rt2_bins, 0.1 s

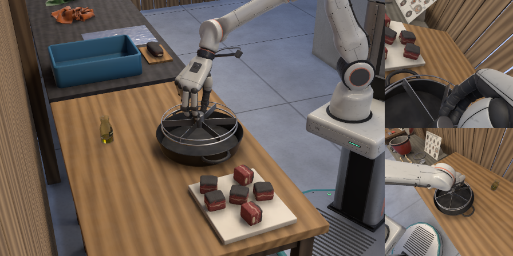R 552 -319 139, -1 0 -100, 98 18 -1, 28, tips 22 41 176, 34 91 179, 8 90 177, -15 61 79, -31 59 72. Camera 1654 835 1042, -58 -63 -52, -72 69 -2

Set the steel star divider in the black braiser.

0 128 128 116 128 128 128 230 128 128 128 128 128 128 128 128 128 128 128 128 128 128 128
